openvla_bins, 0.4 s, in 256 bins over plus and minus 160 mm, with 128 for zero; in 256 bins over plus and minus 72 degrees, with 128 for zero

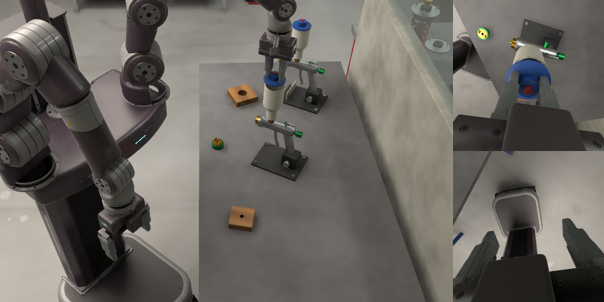R -226 203 1115, -1 71 71, -62 55 -56, 94. L 142 -221 1404, 0 71 71, 92 27 -27, 29. Base. Camera 1179, 1 -71 -71

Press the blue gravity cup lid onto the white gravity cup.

128 128 128 128 128 128 255 127 132 132 128 128 128 53 128 128 128
